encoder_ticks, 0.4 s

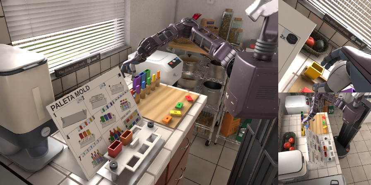R joints 121 53 -126 107 67 -64 92, 551 -250 187, 6 13 -99, 87 -50 -1, 41, tips 13 13 105, 20 66 105, 5 66 105, -8 34 56, -18 32 50. Torso joints 728. Base. Camera 473 739 643, 2 -88 -48, -100 -4 3
3427,2656,617,3266,2808,1321,3098,41,13,13,105,20,66,105,5,66,105,-8,34,56,-18,32,50,728,0,0,2048

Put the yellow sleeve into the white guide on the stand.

3266,2632,662,3088,2759,1441,3047,41,13,13,105,20,65,105,6,65,105,-8,34,56,-18,33,50,729,0,0,2048
